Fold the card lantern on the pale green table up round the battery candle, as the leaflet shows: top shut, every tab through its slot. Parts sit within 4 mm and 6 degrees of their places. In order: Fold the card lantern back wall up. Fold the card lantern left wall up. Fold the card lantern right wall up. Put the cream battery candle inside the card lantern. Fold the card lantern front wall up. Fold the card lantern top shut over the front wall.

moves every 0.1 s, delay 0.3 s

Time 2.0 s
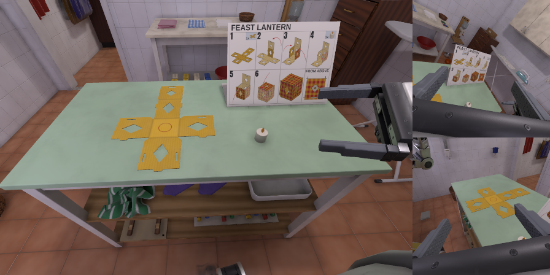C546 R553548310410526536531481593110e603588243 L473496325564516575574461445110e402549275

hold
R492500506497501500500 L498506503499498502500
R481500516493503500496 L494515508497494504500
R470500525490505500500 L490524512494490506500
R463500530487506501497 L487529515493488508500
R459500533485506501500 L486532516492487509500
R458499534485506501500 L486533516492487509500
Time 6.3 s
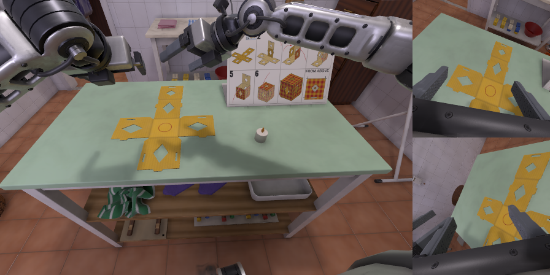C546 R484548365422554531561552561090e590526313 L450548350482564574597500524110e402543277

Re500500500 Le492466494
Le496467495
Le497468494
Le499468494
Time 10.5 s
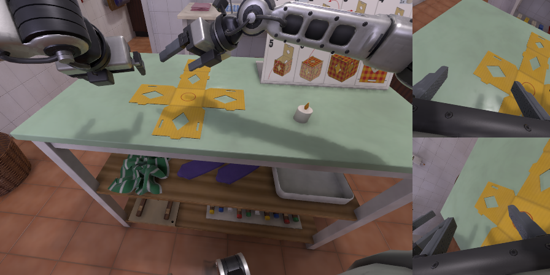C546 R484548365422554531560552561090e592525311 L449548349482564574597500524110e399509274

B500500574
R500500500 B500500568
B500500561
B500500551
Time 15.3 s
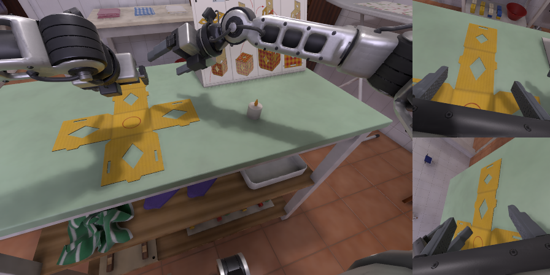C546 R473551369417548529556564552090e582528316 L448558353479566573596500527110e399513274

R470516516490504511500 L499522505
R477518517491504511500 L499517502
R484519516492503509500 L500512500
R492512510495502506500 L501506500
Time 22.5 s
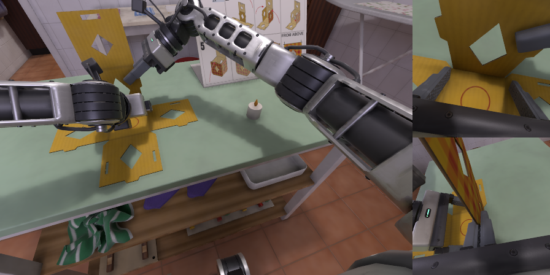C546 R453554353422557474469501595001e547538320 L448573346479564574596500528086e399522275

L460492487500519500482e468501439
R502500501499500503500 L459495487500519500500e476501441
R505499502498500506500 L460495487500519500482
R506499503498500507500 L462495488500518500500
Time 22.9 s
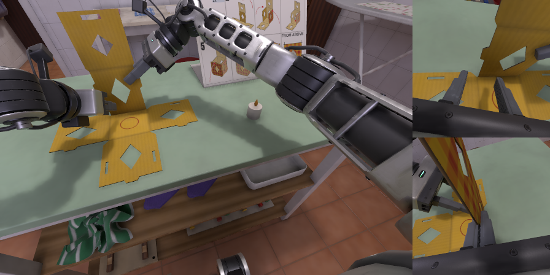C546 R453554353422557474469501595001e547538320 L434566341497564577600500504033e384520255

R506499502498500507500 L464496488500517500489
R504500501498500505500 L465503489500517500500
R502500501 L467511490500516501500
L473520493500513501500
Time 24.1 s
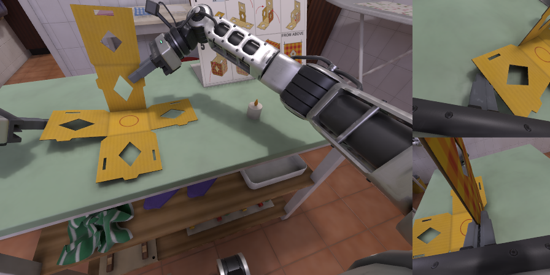C546 R455554354417549472469501595001e551542320 L408571333535564568589500455000e374526225

R497501499 L531473510495494502500e508476526
L533480509495493502500
L532486509496493502500
L526491508496493502500
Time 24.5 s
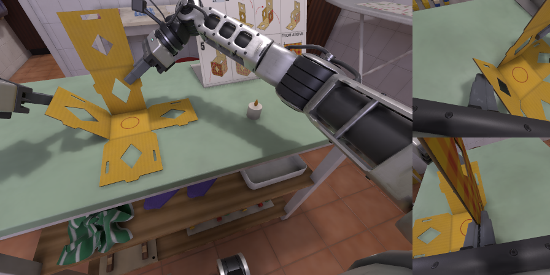C546 R453554353423558474469501595001e547538320 L420557337529568568592500461000e376519231

L519495506496494501500
L513498504497497501500
L510500503498499500500
L507500502
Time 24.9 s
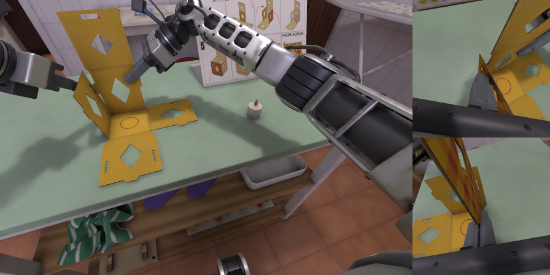C546 R453554353422557474469501595001e547538320 L432551340520573566596501470000e380511243

hold
L501496500500498500500
L498491498498495500510
L497485498497490500508
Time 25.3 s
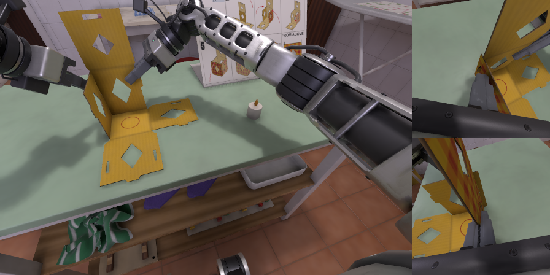C546 R453554353422557474469501595001e548538320 L435551341518575564596500473000e383508247

L502481497496486499503e510481506
R498503500 L504481497495483500500
L508482496495483500509
L509484497495483499500
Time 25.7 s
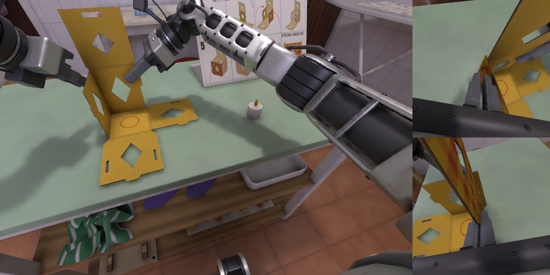C546 R453554353422556473468501595001e548538320 L434548340510577563599500484006e384506248

L511487498495483498511
L512492499495484498500
L515498500494485497500
L514500501496490497500
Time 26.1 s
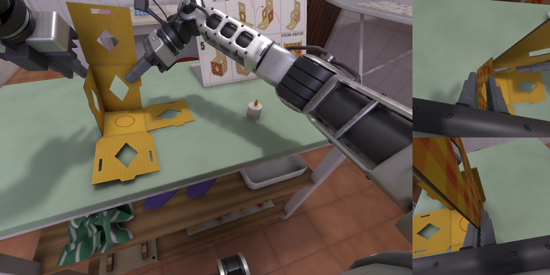C546 R454554353422556472467501594002e548538320 L434542339492583556599501512028e390497253

hold
L509500501500501497500
hold
hold
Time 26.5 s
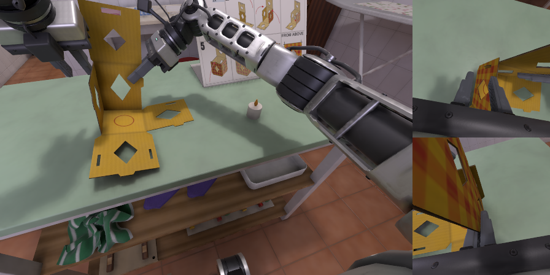C546 R455554354422556472467502595001e548538320 L436541339482586547595502532027e397492259

R494501498501501499500 L503499500
R498500499500500500500 L494498498
R499500500501501499500 L492493497
R500500501502502496500 L495487498e498495493
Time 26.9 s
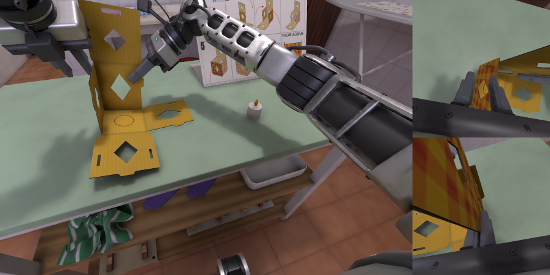C546 R455554354422556472467502594001e548538320 L436541339482586547594502533028e398492260

R499500501503502493500 L503489501
R498500500504501491500 L508497502
R497501499504501490500 L508506502
R497501499504501490500 L507509502
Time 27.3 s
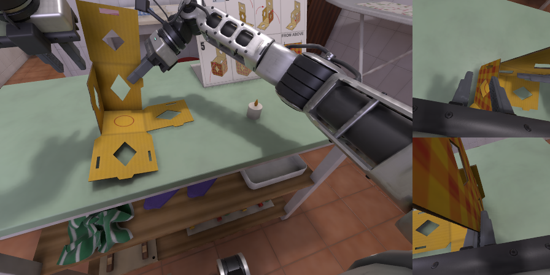C546 R454554354424559473468503595001e547538320 L434538338484586548595500531030e396492257

R498502499504501492500 L504509501
R499502500502500495500 L502508501
hold
L500502500
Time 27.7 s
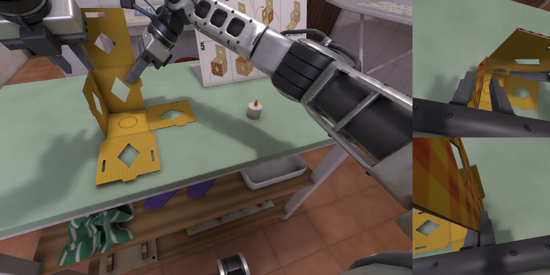C546 R453555353432570477469501595001e544532320 L438540339485587548595500531030e398491259

R500500500
hold
R500500500500500500517 L500500500500500500497
L500507502500499500497
L498518505
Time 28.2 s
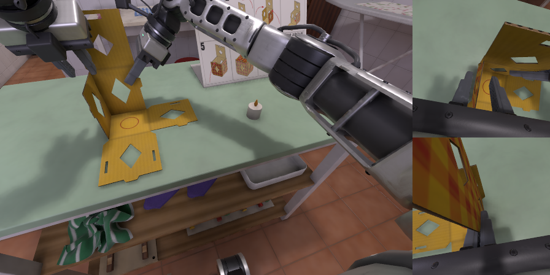C546 R453555353435572478469501595001e542531320 L438542339485587548595500531030e398492259

L497524508500499500500
L497523509500499500500
L499516506
L500507502500500500487
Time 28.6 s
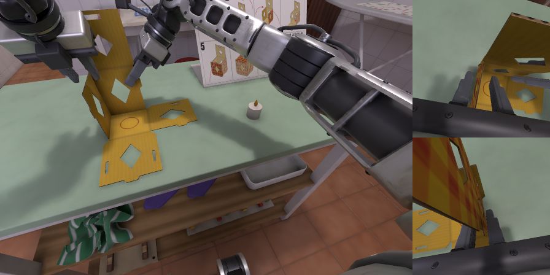C546 R453555353435572478469501595018e542531320 L437547340484587547595500532030e398493260

hold
L499499500500500500486
hold
hold
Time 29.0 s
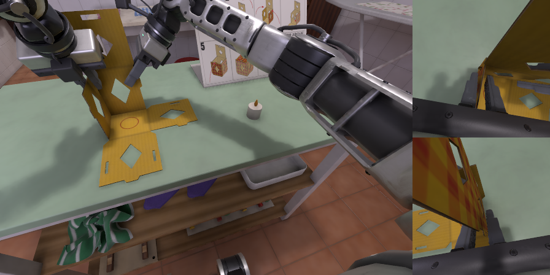C546 R453555353435572478469501595018e542531320 L437552342484587547595500532014e398496263

R507498502499501504500 L500500500
R518495506498501509497
R531495511497503511500
R539498513497505510493
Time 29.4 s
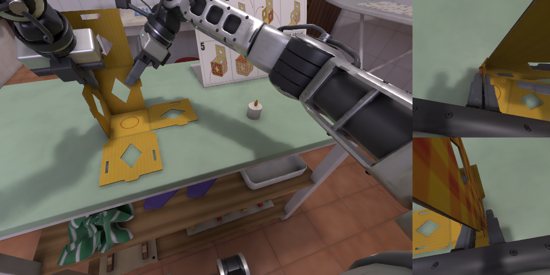C546 R453555353434572478469501595018e542531320 L437552342484587547595500532002e398496263

R544505514499508506500 L502498497504500501500
R546513515500511501493 L503495493508500502500
R544518514500513497500 L504493489511500504500
R541521513500512496500 L504492488513500504500e497492488
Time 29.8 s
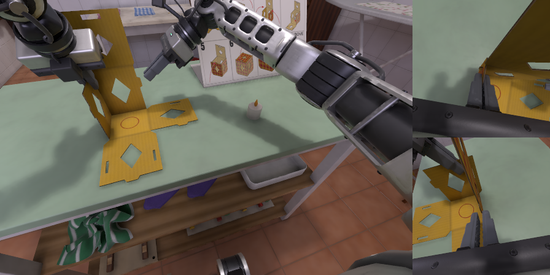C546 R467554358424561480475500597007e557537321 L437552342484586548595500532002e398496263

R535524510500510498500 L504493488512500504500
R527527507500508499500 L503495490510500504500
R520528505500506499500 L502498494506500502500
R515528503500505499500 L500499497
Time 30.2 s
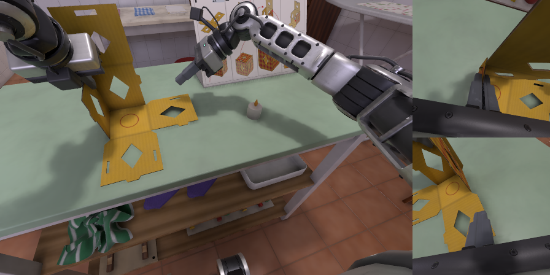C546 R485561364423564494493500600000e575542318 L438549338479576561595500532002e396494259

R504521500
R490511496500501500500
R480492492 L499502504496500499500
R477475488 L497505510491500498500
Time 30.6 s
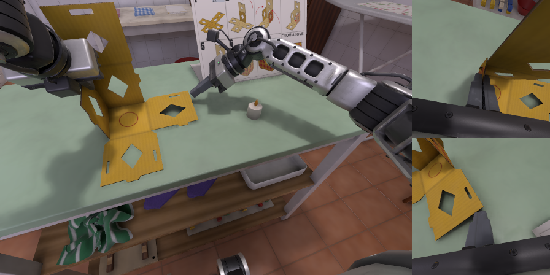C546 R493573365424564501501500600000e584547313 L439548335478571567595499532002e395493256

R475464487 L497507513488500496500
R476464488 L496508513487500495500
R473468488 L497508511489500495500
R470473487 L497506509492500497500
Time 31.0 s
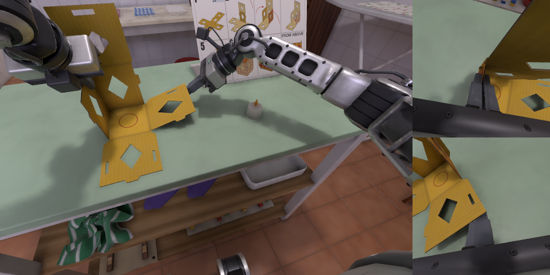C546 R485568362423564501502500600000e582546315 L438549338479577560595501532002e396493258

R469480487 L498503505496500498500
R470486488
R475491490e482490505 L500500500
R481496493
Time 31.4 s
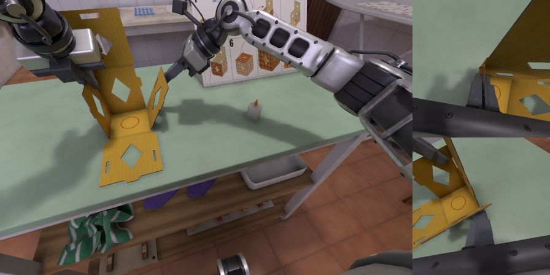C546 R473555357423564501502500600000e575540318 L437552342484586548595500532002e398495262

R487498496
R490500497
R493499498
hold
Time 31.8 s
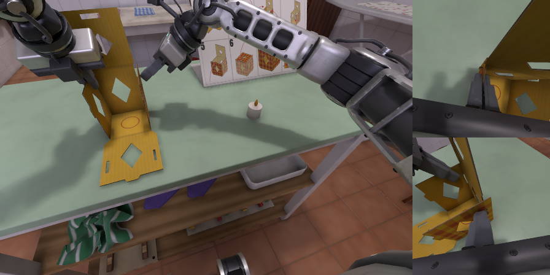C546 R464552353424564501502500600000e568536320 L437552342484587548595499532002e398496263

R502499499
R510498500500501501510
R522499500500503501509
R535501500500506501509
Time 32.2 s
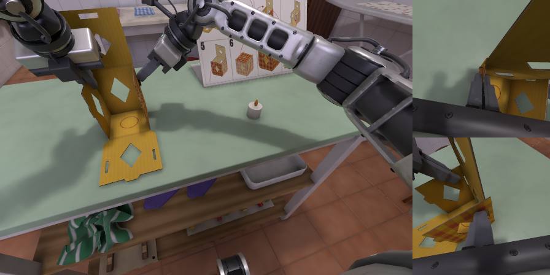C546 R462552353424565502502500600000e566535320 L436552342484586548595499533002e397496262

R544502499500507502500
R548503497500508503514
R549504497501509503500
R549504497501509502511
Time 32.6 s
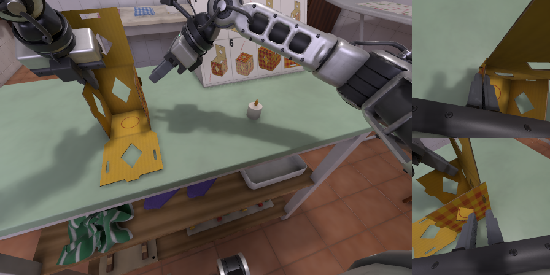C546 R473551352423563507508500600019e575536318 L437552342484586548595499532002e398496263

R549503497500509502500
R549503496500509503511
R549504496500509503500
R549504496501509502511
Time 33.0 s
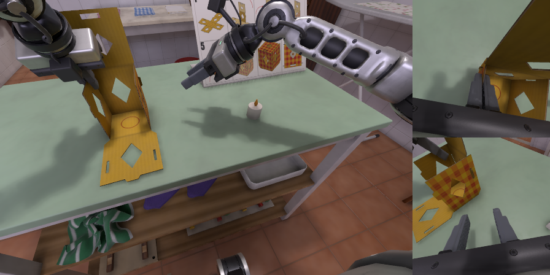C546 R494553351422560518521499598041e595539309 L437552342484586548595499532002e398496263

R549503497501509502500
R549504497500509503512
R549504497500509503500
R548504497500509502500
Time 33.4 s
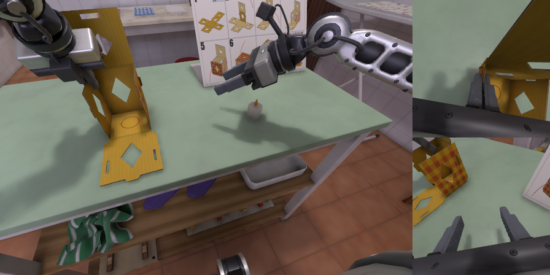C546 R515554349423557529535499594063e613538295 L437552342484587548595499532002e398496263

R535502498501506501500
R515501499
hold
hold
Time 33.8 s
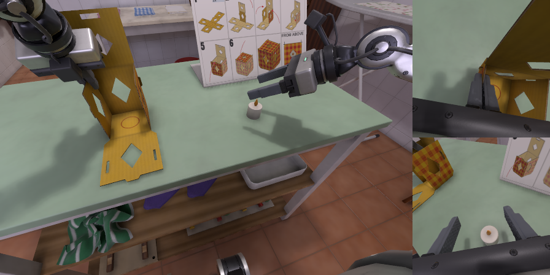C546 R535556348425554540547500588075e625533276 L437552342484586548595499532002e398496263

R498514500501500503495
R497527500502500506490
R497533500503499506500
R497531501503499506493
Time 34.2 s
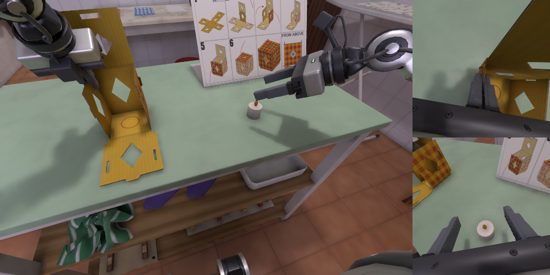C546 R537556348425553541547499588074e626531273 L437552342484587548595499532002e398496263

R497526501502499505500
R497519501502500503500
R498510501
hold
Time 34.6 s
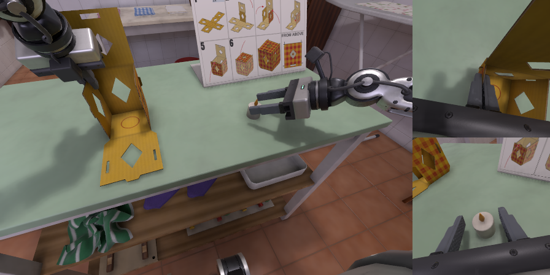C546 R536569348420544541546501589058e627533272 L437552342484586548595499532002e398496263

hold
R500499500500500500460
R500499500500500500460
R500500500500500500460
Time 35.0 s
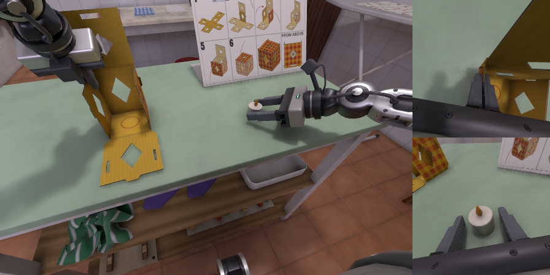C546 R535573348420542542546500589058e626535273 L437552342484586548595499532002e398496263

R500500500500500500490
R500500500500500500490
R500500500500500500490
hold
hold
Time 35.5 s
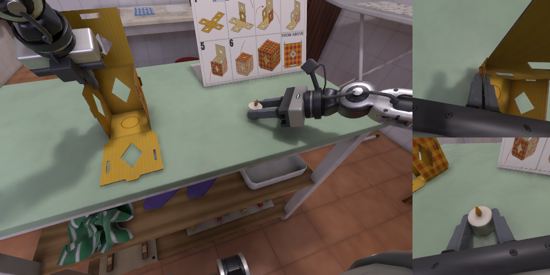C546 R535573348420542542546500589036e626535273 L437552342484586548595499532002e398496263

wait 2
R497493499499500499500
R494485497498500497500
R487479495498499495500
R480479494497499494500
R467485491496500494500e489504524
R455491488496501494500
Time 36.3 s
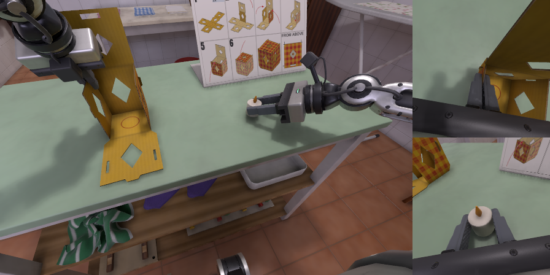C546 R533569348421545541546500589036e626534273 L437552342484586548595499532002e398496263

R450495486497502494500
R450497485498504495500
R451499485498507496500
R451500485499511498500
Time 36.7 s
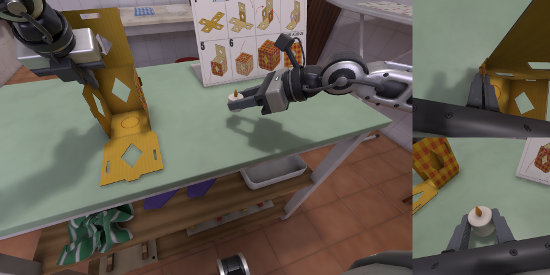C546 R518563343425554538546500589036e621536283 L437552342484586548595499532002e398496263

R453501484500515499500
R455502483500517500500e440516539
R457503483501518501500e433515534
R459503484502519502500e427515527
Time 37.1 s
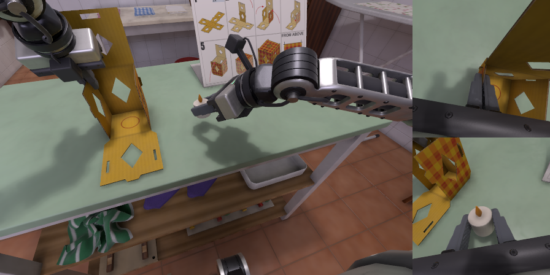C546 R496563337433559546556499583036e606542301 L437552342484586548595499532002e398496263

R461503484501520502500e424513520
R462504483501520501500e420502513
R462504482501519501500e422486508
R462504483502518501500e426474502
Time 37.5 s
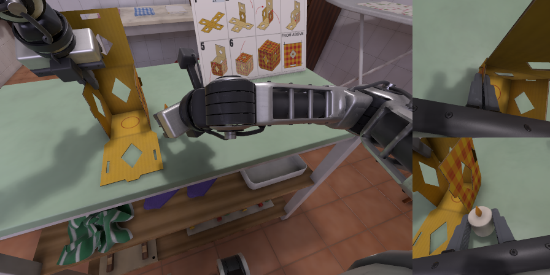C546 R478564330447557563576499565036e579549315 L437552342484586548595499532002e398496263

R465505492504516502500e437472496
R470507501505513503500e453477493
R482505504504508502500e473488494
Re490497497
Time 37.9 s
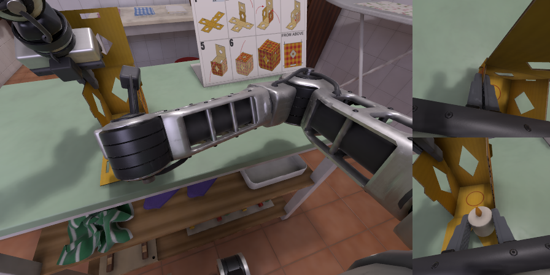C546 R462566323465554577591500542036e546544319 L437552342484587548595499532002e398496263

hold
hold
hold
hold
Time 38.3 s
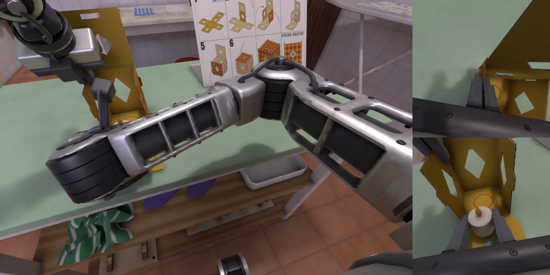C546 R456567324472549582595500532036e532538316 L437552342484586548595499532002e398496263

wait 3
R497504514502500501500e503490502
R494507528504500502500e503477503
R491507534505500502500e501474502 Le502498500
R490507531504500501500e497479499
R491505525503500501500e497481499
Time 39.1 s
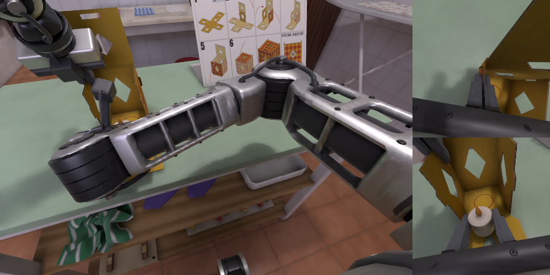C546 R455568326472549583595500532036e533537317 L437552342484586548595499532002e398496263

R494505519e496485498
R496504511e498493499
R498505504500499500514e500500500
Re500500500
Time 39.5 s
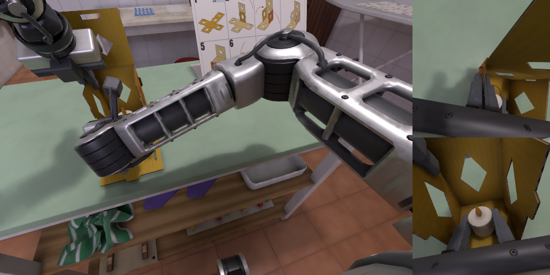C546 R452571339471543586595500532036e532528317 L437552342484586548595499532002e398495262

hold
hold
R500500499
R502498494
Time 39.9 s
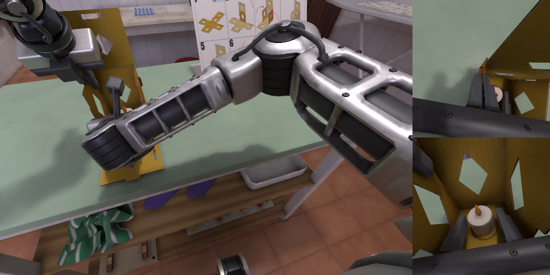C546 R451573342470542586594500533050e531526316 L437552342484586548595499532002e398495262

R504497488499500499500
R506495483497500499500
R507493479496500499500
R509489475494499498500
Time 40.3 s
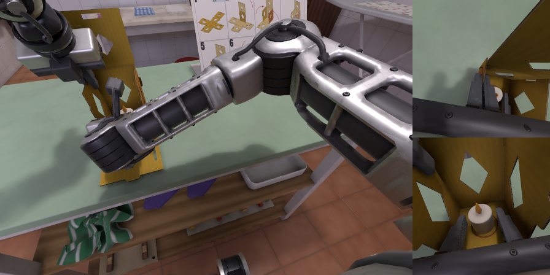C546 R451572340470542585594500533050e532526316 L437552342484586548595499532002e398495262

R510487472492498497500
R510485471491497496500
R509485473491497496500
R506490483494498497500
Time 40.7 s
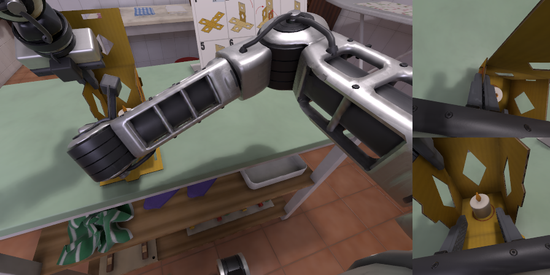C546 R454569331470549582594500534050e533524317 L437552342484586548595499532002e398495262

hold
hold
hold
R507500499499495500492
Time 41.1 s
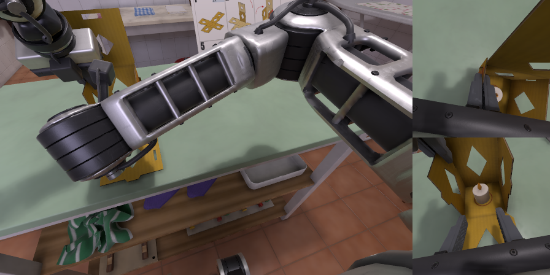C546 R458564321470559575593500537050e535520317 L437552342484586548595499532002e398495262

R514500499499489500480e530494507
R521499499498484499500
R523499497498482498489
R524500496498481498500
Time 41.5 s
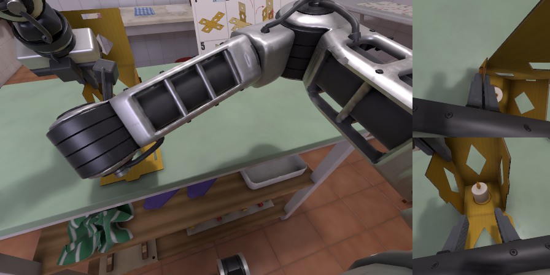C546 R460564321466560573591500542031e537520318 L437552342484587548595499532002e398495262

R524501495498481499492
R522502494498481499500
R520503493498481499497 L500500500499500500500
R517504491499481499500e545500490 L499500502498500500500
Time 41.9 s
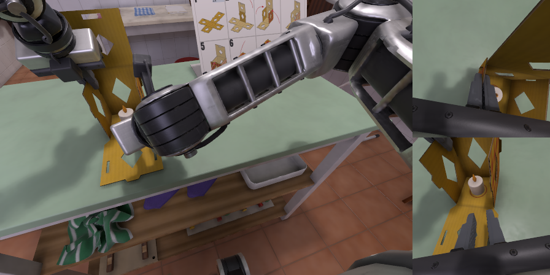C546 R469564320450562560577499564011e557518320 L437552342484586548595499532002e398495262

R516506489499481499500e540500488 L499500504496500499500
R514507488500481500500e536502487 L498500505495500498500
R513508488500481500494e531501486 L498500506494500498500
R512509487500481500500 L498499505494500499500
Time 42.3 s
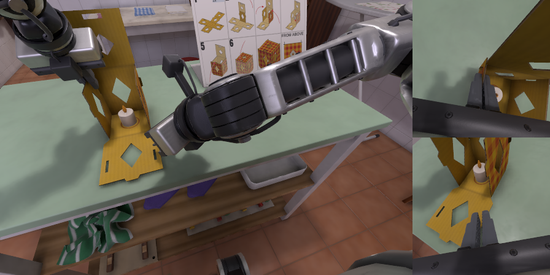C546 R477565316436564543556500583006e578519317 L437552343485587546595500532002e398495263

R511510487499481500500 L499500504495500499500
R507514488499482500500 L499500502
R500518490500484500500 L500500501
R491514491500489500500
